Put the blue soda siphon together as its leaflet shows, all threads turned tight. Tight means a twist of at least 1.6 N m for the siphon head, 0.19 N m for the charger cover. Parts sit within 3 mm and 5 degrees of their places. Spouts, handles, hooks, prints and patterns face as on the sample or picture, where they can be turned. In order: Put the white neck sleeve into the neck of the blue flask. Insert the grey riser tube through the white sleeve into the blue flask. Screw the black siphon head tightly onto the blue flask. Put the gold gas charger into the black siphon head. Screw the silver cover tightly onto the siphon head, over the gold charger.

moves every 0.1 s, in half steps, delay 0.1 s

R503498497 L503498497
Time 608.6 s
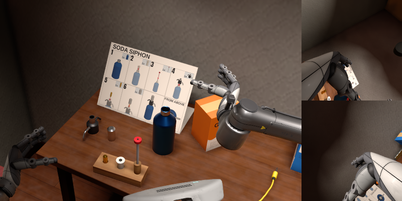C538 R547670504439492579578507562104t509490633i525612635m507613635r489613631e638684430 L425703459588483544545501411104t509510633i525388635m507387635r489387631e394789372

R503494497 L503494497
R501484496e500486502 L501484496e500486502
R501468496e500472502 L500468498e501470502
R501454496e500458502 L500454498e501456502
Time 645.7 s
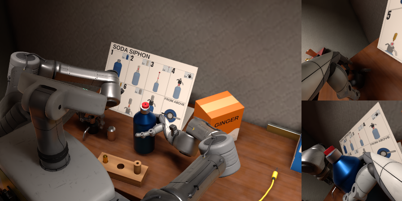C538 R495763545405526517518499598077t510499633i525594636m508591637r490595632e550699446 L443784569500600500589500454078t512493634i526388635m506408635r489456571e388700548

Rt491531498 L501506497t501496500m500505500
Rt491531498 Lt501496500m500505500
Rt491531498 L498498496t501496500m500505500
Rt491531498 Lt501496500m500505500
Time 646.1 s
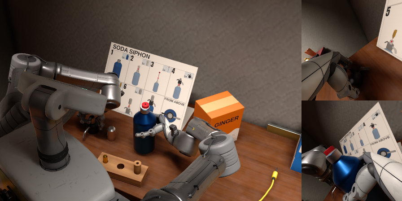C538 R495763545405526517518499598077t510499633i525594636m508591637r490595632e550699446 L443786569500600500589500454071t512488634i526388635m506414635r489456571e388701548

Rt491531498 Lm500505500
Rt491531498 Lt500497500m500505500
Rt491531498 Lt500497500m500505500
Rt491531498 Lt500501500i500501500m501500500
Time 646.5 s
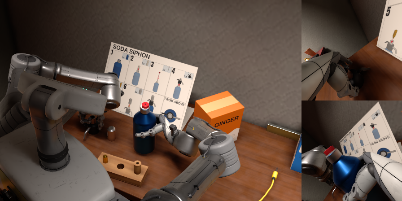C538 R495763545405526517518499598077t510499633i525594636m508591637r490595632e550699446 L443786569500600500589500454064t513485634i526388635m506420635r489456571e388701548

Rt491531498 Lt500492500i500506502m500504499r500500499
Rt491531498 Lt501481497i499510503m500509497r500500497
Rt491531498 Lt502475495i499513503m499512496
Rt491531498 Lt501478496m500513496r500500497
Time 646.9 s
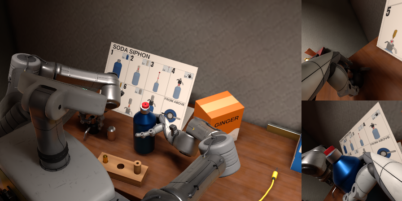C538 R495763545405526517518499598077t510499633i525594636m508591637r490595632e550699446 L443786569500600500589500454056t514480634i525396637m507420636r489456569e388701548

Rt491531498 Lt501480496i500507501m500518495r500500497
Rt491531498 Lt500481496i500504500m500520494r500500497
Rt491531498 Lt500481496i500503499r500499497
Rt491531498 Lt501480496r500499497
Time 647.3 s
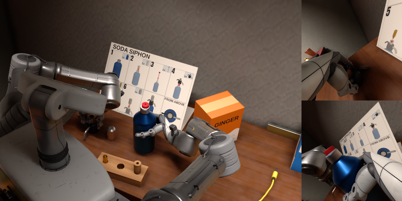C538 R495763545405526517518499598077t510499633i525594636m508591637r490595632e550699446 L443786569500600500589500454050t514478634i525406639m507418636r489456565e388701548

Rt491531498 Lt501480495r500499497
Rt491531498 Lt500480495r500499497
Rt491531498 Lt500480495
Rt491531498 Lt500480496r500499498
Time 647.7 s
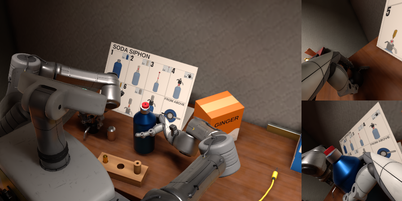C538 R495763545405526517518499598077t510499633i525594636m508591637r490595632e550699446 L443786569500600500589500454049t514478633i525406638m507418636r489455561e388701548

Rt491531498 Lt500480496r500499499
Rt491531498 Lt500480496
Rt491531498 Lt500480496
Rt491531498 Lt500480495
Rt491531498 Lt500480495
Rt491531498 Lt500480495
Rt491531498 Lt500480496
Rt491531498 Lt500480496
Rt491531498 Lt500480496
Rt491531498 Lt500480496
Rt491531498 Lt500480495
Rt491531498 Lt500480495
Rt491531498 L499486498t500480495
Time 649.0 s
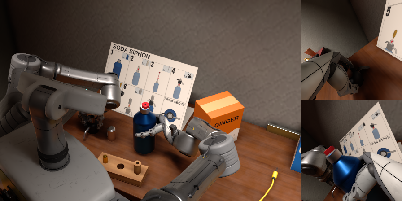C538 R495763545405526517518499598077t510499633i525594636m508591637r490595632e550699446 L443786569500600500589500454049t514478634i525406638m507419636r489454560e388701548

Rt491531498 L501470497t500480496
Rt491531498 L508448499500504500500t500480496
Rt491531498 L520428502500512500500t500480496
Rt491531498 L541416509500520500500t500480496
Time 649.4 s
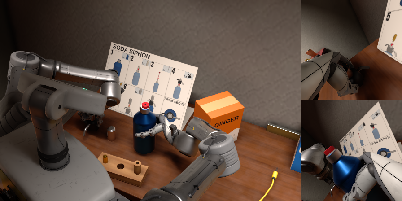C538 R495763545405526517518499598077t510499633i525594636m508591637r490595632e550699446 L444779569500600500588500452049t514478634i525406638m507419636r489454560e388696549

Rt491531498 L560412518501530502500t500480495
Rt491531498 L574414521501536502500t500480495e543456514
Rt491531498 L580414518500538500500t499480495e545450513
Rt491531498 L579412512500538500500t499480496e548454510
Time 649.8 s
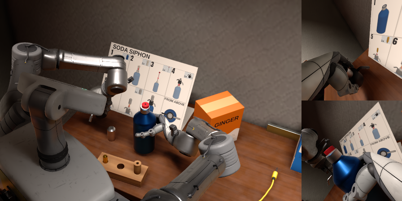C538 R495764545405526517518500598077t510499633i525594636m508591637r490595632e550699446 L457762574500600500576501435049t514478634i525406638m507419636r489454560e395687551

Rt491531498 L578412504500538500500t499481496
Rt491531498 L578412495502540499500t499480496
Rt491531498 L576414485502540499500t499480496
Rt491531498 L574416470500540500500t499480495
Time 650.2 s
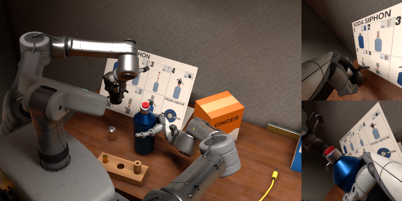C538 R495763545405526517518499598077t510499633i525594636m508591637r490595632e550699446 L471747575500600500558500418050t514478634i525406638m507419636r489454560e401681552

Rt491531498 L572422454500540500500t499480495e544454501
Rt491531498 L567426437499540498500t499480495e539452499
Rt491531498 L561432424499540498500t499480496
Rt491531498 L553438416500538500500t499481496e540462496
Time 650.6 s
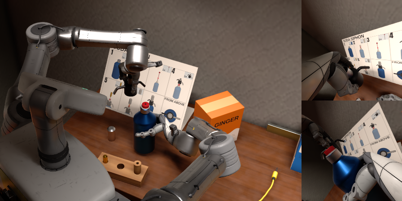C538 R495764545405526517518499598077t510499633i525594636m508591637r490595632e550699446 L487729565500600500529500404049t514478634i525406638m507419636r489454560e410670552

Rt491531498 L549444412500536500500t499481496e537454495
Rt491531498 L541458417500532500500t499480495
Rt491531498 L529476429498524501500t499480495
Rt491531498 L516498452497514499500t499480495
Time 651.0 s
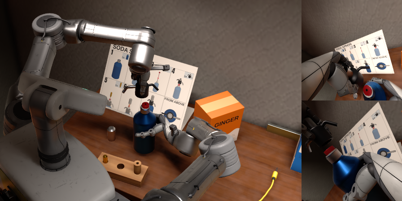C538 R495763545405526517518499598077t510499633i525594636m508591637r490595632e550699446 L497720549499600501505501400049t514478634i525406638m507419636r489454560e417663551

Rt491531498 L510518472499508498500t499481496
Rt491531498 L503520488500492500500t499481496e522506500
Rt491531498 L501510493500472500500t499481496e534482494
Rt491531498 L501498493500460500500t499480496e544468490
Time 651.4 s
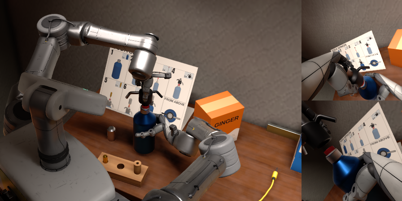C538 R494764546405527517518500598077t510499633i525594636m508591637r490595632e550699446 L499723544500600500505500400049t514478634i525406638m507419636r489454560e422662551

Rt491531498 L502496495500456500500t499480495e547464487
Rt491531498 L500494496500454500500t499480495e544464486
Rt491531498 L497496497500454500500t499480495e542462482
Rt491531498 L497496497500466500500t499481496
